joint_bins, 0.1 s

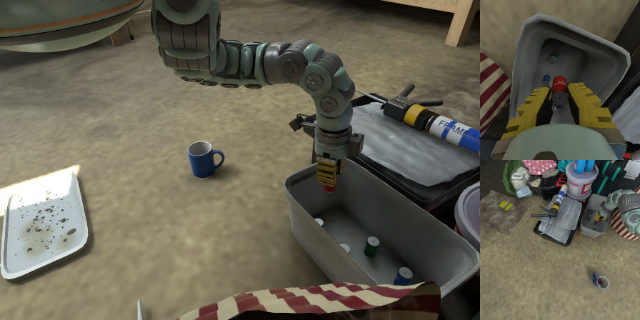R joints -14 -3 -28 32 -56 -33 1, 471 79 207, 7 0 -100, 30 96 2, 17. Torso joints 60. Camera 445 -448 658, -25 74 -62, 96 26 -8

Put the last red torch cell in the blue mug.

102 127 122 131 117 129 139 19 128
